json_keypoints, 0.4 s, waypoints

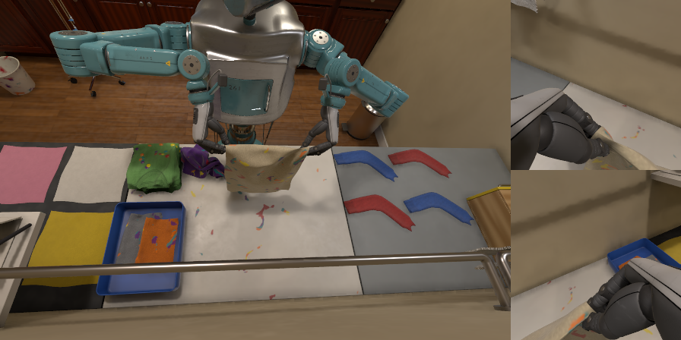R 466 -64 358, 26 68 -69, 73 -61 -32, 0, tips 12 40 124, 22 47 125, 5 47 125. L 465 158 360, 27 -68 -69, -72 -61 32, 0, tips 14 -44 124, 22 -52 126, 6 -49 126. Base. Camera 804 -40 905, -45 9 -89, 3 100 9
{"right": {"points": [434.6, -145.1, 440.8, 458.5, -57.6, 361.6, 473.1, -69.7, 355.1], "thumb": [12.4, 40.0, 124.4], "index": [21.8, 47.4, 124.7], "middle": [4.8, 46.9, 125.0]}, "left": {"points": [432.9, 238.6, 442.4, 457.9, 151.5, 363.1, 472.4, 163.7, 356.8], "thumb": [14.5, -43.9, 124.4], "index": [22.0, -52.1, 126.2], "middle": [5.7, -49.3, 126.2]}, "base": [0.0, 0.0, 0.000]}

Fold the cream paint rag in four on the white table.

{"right": {"points": [436.6, -141.5, 415.2, 457.0, -54.5, 334.6, 471.4, -66.4, 327.8], "thumb": [19.4, 75.2, 106.2], "index": [17.4, 24.9, 112.6], "middle": [5.3, 36.2, 118.3]}, "left": {"points": [434.7, 241.2, 417.1, 455.5, 154.5, 336.3, 469.9, 166.6, 329.4], "thumb": [19.8, -78.4, 105.8], "index": [18.9, -26.5, 113.2], "middle": [4.8, -36.1, 118.4]}, "base": [0.0, -0.2, 0.000]}
